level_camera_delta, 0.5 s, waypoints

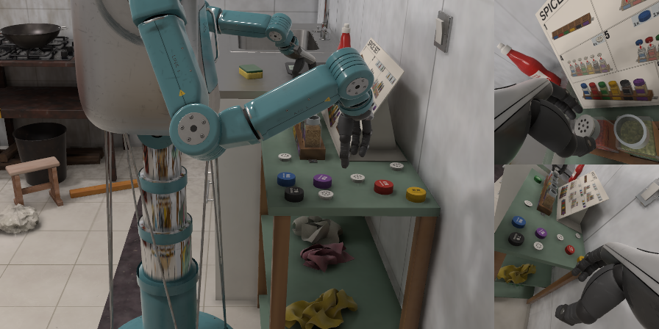R 217 467 1080, 0 100 0, 49 0 87, 54, tips 15 12 124, 21 81 126, 4 81 125. L 191 549 1840, 1 100 1, -76 1 -65, 43, tips 15 -17 124, 21 -76 126, 4 -76 126. Base. Camera 680, 1 41 91, 100 -1 0

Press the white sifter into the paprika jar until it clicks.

R500500500500500500499t500501500i500500500m500500500 L500489498499500500502t500500500i500499500m500499500 B500500500
